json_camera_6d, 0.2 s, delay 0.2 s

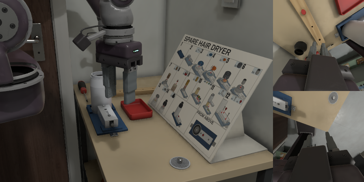R -38 8 624, 1 93 36, 77 22 -59, 48. L -121 -77 1128, -3 97 25, -42 21 -88, 18. Base. Camera 429, 0 -94 -35
{"right": {"position": [-0.038, 0.008, 0.624], "rotation": [0.636, -0.282, 0.719, 0.772, 0.224, -0.595], "gripper": 0.048}, "left": {"position": [-0.121, -0.077, 1.128], "rotation": [0.908, 0.129, -0.399, -0.418, 0.213, -0.883], "gripper": 0.018}, "base": [0.000, 0.000, 0.000]}

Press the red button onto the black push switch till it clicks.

{"right": {"position": [-0.038, 0.008, 0.624], "rotation": [0.635, -0.282, 0.719, 0.772, 0.225, -0.594], "gripper": 0.048}, "left": {"position": [-0.092, -0.079, 1.129], "rotation": [0.989, -0.111, 0.101, 0.127, 0.266, -0.956], "gripper": 0.018}, "base": [0.000, 0.000, 0.001]}
